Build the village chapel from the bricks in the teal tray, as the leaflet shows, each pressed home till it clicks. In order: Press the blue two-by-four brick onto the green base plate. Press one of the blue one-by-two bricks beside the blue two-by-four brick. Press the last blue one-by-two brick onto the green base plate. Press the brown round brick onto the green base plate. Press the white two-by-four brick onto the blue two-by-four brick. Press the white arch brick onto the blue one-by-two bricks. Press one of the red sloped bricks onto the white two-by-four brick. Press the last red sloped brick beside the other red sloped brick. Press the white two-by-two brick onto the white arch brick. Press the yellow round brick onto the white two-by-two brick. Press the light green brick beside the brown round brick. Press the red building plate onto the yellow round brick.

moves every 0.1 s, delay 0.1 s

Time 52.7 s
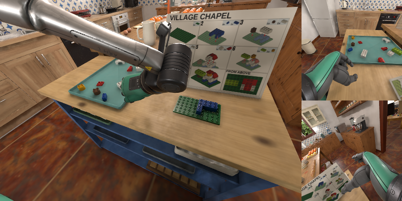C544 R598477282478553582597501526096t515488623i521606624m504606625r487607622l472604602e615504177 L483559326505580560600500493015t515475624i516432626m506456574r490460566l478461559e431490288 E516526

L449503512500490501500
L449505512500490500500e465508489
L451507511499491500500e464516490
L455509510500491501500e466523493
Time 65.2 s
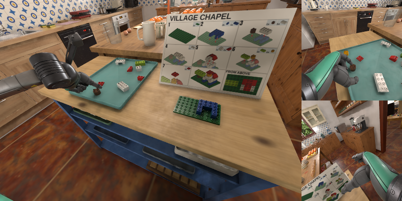C544 R598477282478553582597501526096t515488623i521606624m504606625r487607622l472604602e615505177 L432564345529581551587500451028t515483624i515423626m507456574r490460566l479461560e375533253 E516526

L487506504
L495502501
L498501500
hold
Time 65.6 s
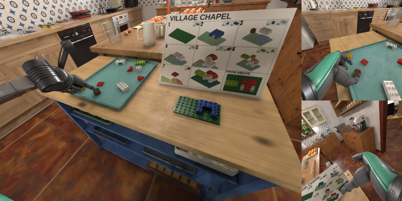C544 R598477282478553582597501526096t515488623i521606624m504606625r487607622l472604602e615505177 L425567347529581551587500450028t515483624i515423626m507456574r490460566l479461560e374537248 E516526

hold
hold
L503504504
L505510508
L505516509
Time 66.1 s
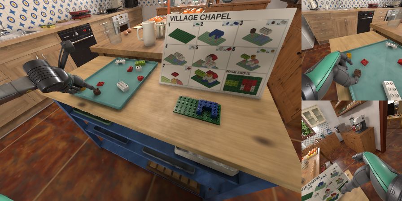C543 R598477282478553582597501526096t515488623i521606624m504606625r487607622l472604602e615505177 L425567348529581551587500451028t515483624i515423626m507456574r490460566l479461560e374536249 E516526

L505519508t500496500i499504500
L503516504i500504500
L501511501t501488498i501511498m500501499r500500498l500500498
L500505500t500499500i500503500m500501501r500500501l500501500
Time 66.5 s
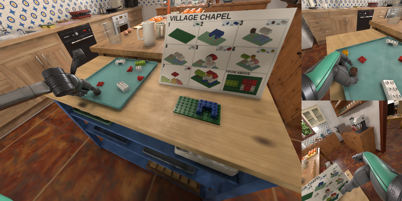C544 R598477283478553582597501526096t515488623i521606624m504606625r487607622l472604602e615505177 L427575351529581551587500451024t515480624i515426626m507456574r490460566l479461560e375534253 E516526

Lt500501500i500499500r500500501l500500501
Ll500500501
Lt500499500i500503500
Lt500496500
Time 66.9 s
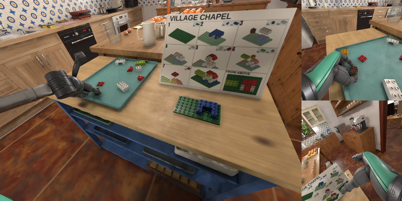C544 R598477282478553582597501526096t515488623i521606624m504606625r487607622l472604602e615505177 L427576351529581551587500451020t515478624i515429625m507457575r490460566l478461560e375534253 E516526

Li500505500
Lt500496500i500505500
Lt501493499i501508498m500500499r500500499l501500499
Lt501484496i502516495m500500497r500500497l501500497
Lt502476493i503523492
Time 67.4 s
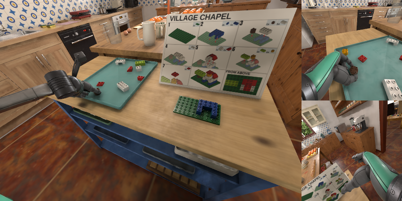C544 R598477282478553582597501526096t515488623i521606624m504606625r487607622l472604602e615505177 L427576351529581551587500451015t515475624i515433626m507457574r490460566l479461560e375534253 E516526

Lm500500497r500500497l501500497
Lt502475492i504523492m500500497r500500497
Lm500500497r500500497l500500498
Lm500500497r500500497l500500498
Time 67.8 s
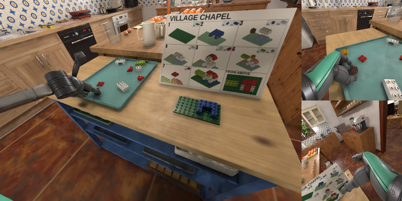C544 R598477282478553582597501526096t515488623i521606624m504606625r487607622l472604602e615505177 L427576351529581551587500451014t515474624i515434625m507457570r490460562l479461556e375534253 E516526

hold
L501496499500501500500m500500497r500499497l500499498
L503492499500502500500
L509485498500503500500m500500497l500499498
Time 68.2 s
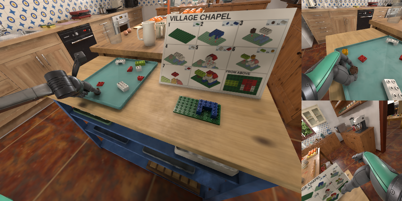C544 R598477283478553582597501526096t515488623i521606624m504606625r487607622l472604602e615505177 L427576351529581551587500450013t515474624i517434625m507457567r490460559l479460553e375534253 E516526

L517479495500506500500
L527477493500509500500m500499498r500499499l500499499
L536478491500510500500
L543482488500512500500
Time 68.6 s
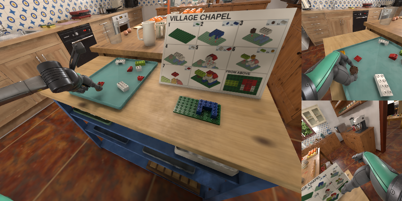C544 R598477282478553582597501526096t515488623i521606624m504606625r487607622l472604602e615505177 L434568349533581549582500443013t515474624i517434625m507456564r490459557l478459552e376533254 E516526

L547486487500513500500t503476493m500499499r500498499
L549490487500513500500
L549492487500512500500
L549494487499512499500e515482522
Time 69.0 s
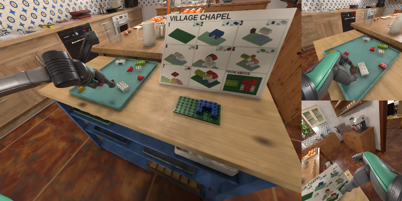C544 R598477283478553582597501526096t515488623i521606624m504606625r487607622l472604602e615505177 L454561343541581542571501429014t515474624i517434625m507455563r490457556l478459551e379528262 E516526

L550496487499513499500e517480523
L550497487500513500500e520479524
L550499487500513500500
L550500488500513499500
